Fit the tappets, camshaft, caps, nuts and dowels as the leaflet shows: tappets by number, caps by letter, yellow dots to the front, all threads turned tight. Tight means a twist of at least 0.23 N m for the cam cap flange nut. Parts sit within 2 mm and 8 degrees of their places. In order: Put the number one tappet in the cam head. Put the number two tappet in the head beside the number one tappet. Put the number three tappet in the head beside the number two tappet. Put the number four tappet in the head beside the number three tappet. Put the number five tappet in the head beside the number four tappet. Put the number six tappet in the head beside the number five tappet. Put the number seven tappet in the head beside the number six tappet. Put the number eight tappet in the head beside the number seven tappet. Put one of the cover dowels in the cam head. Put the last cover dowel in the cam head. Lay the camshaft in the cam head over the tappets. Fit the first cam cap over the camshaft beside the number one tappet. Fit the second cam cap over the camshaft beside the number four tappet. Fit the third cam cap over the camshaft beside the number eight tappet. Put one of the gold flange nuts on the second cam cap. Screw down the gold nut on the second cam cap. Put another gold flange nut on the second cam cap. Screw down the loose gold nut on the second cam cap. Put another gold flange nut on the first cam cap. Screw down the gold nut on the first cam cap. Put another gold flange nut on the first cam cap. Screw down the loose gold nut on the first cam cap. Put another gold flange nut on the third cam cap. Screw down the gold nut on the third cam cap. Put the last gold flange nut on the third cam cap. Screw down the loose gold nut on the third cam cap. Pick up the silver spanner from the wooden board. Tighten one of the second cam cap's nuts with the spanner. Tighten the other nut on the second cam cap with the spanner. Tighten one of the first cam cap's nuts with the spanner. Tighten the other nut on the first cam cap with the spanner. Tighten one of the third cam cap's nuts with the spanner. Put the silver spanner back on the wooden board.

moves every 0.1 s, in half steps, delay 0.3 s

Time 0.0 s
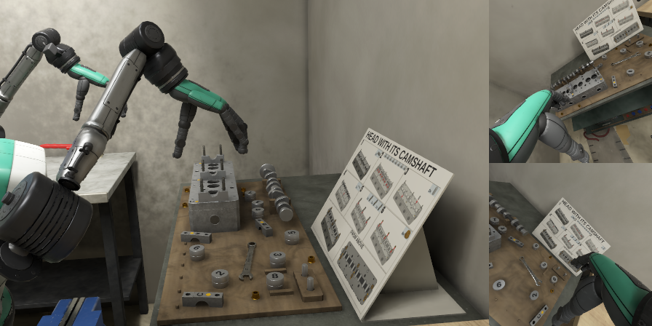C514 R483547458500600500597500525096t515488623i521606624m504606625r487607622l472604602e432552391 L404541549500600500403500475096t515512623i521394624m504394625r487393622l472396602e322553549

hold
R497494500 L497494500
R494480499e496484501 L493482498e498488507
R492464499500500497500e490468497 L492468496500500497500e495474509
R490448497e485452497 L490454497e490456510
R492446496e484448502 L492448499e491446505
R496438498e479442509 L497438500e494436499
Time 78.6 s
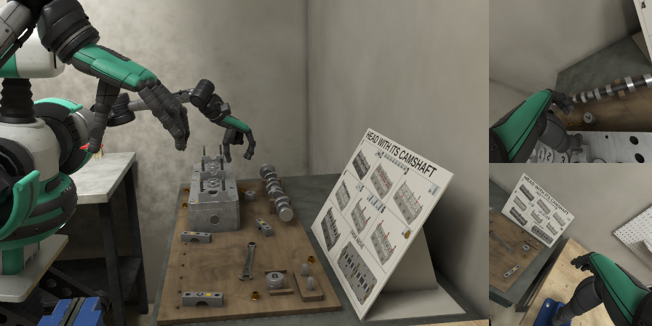C514 R463531403500600500600500507096t515488623i521606624m504606625r487607622l472604602e402540352 L495584581493599509420500440047t515484625i524423625m506422625r490460566l478461559e405546602

L509556508e523508490
L502540506501494502500e509502495
L498520501
hold
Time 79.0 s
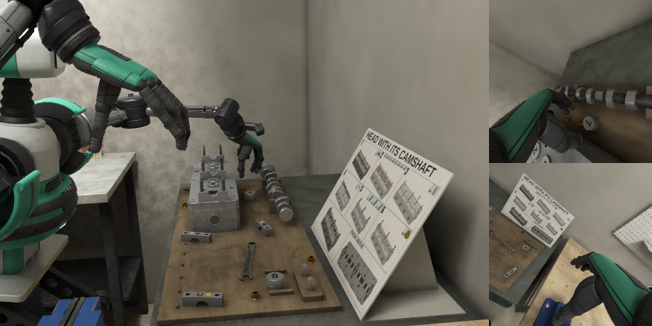C514 R463531403500600500600500507096t515488623i521606624m504606625r487607622l472604602e402540352 L500598585486599509440499420047t515484625i524423625m506422625r490460566l478461559e414548599

hold
L500500500
hold
hold
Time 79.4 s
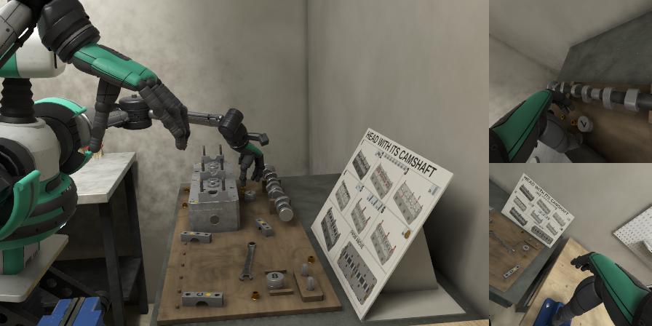C514 R463531403500600500600500507096t515488623i521606624m504606625r487607622l472604602e402540352 L500602586486599510441499419047t515484625i524423625m506422625r490460566l478461559e415548598

hold
L500514500
L500530500
L500544500
L500544500502502499500
L498534501
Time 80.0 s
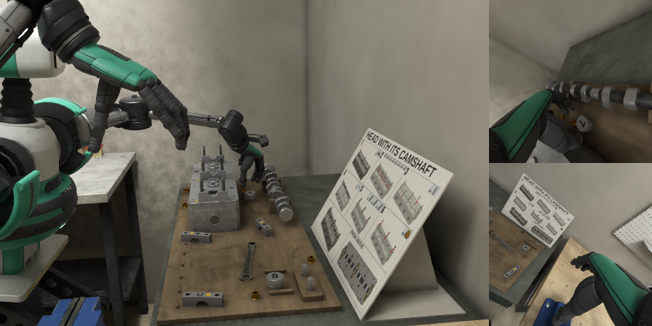C514 R463531403500600500600500507096t515488623i521606624m504606625r487607622l472604602e402540352 L500605586486598510441499419047t515484625i524423625m506422625r490460566l478461559e415549598

L498520501
L500508500
hold
L500500500
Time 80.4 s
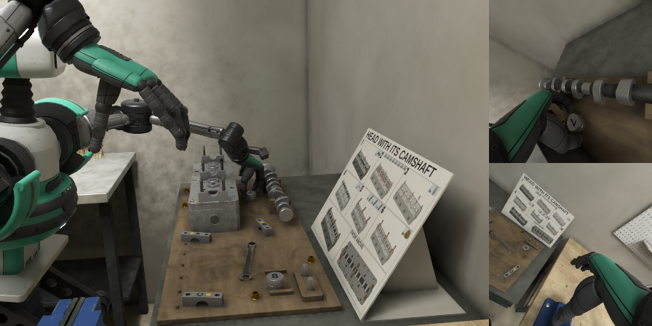C514 R463531403500600500600500507096t515488623i521606624m504606625r487607622l472604602e402540352 L500612586486598511441500420047t515484625i524423625m506422625r490460566l478461559e415551598

hold
Lt500497500i500503500m500503500
Lt500495500i500505500m500505500
Lt500495500i500505500
Lt500495500i500505500m500505500
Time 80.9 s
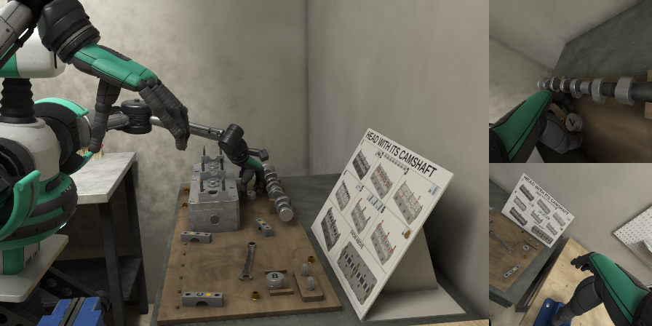C514 R463531403500600500600500507096t515488623i521606624m504606625r487607622l472604602e402540352 L500613586486598511441500420044t515483625i524424625m506424625r490460566l478461559e415551598

Lt500495500i500505500m500505500
Lt500495500i500505500m500505500
Lt500495500i500505500m500505500
Lt500498500i500501500m500501500
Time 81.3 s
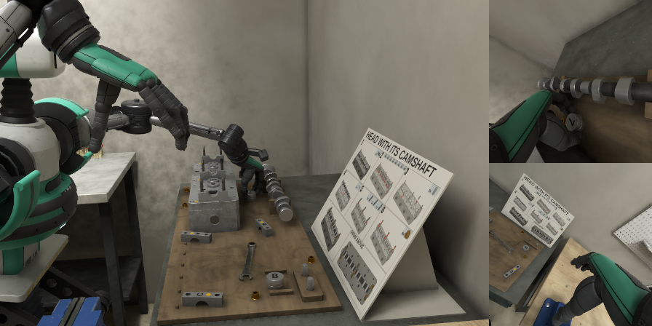C514 R463531403500600500600500507096t515488623i521606624m504606625r487607622l472604602e402540352 L500613586486598511441500420033t515478625i524430625m506430625r490460566l478461559e415551598

Lt500493498i499503499m500502499
Lt501487497i499506498m500505498r500500497l501500497
L499498498t501484496i499508498m500506498
L500484500r500500497
L500466500i499508498m500507497r500500497l500500498
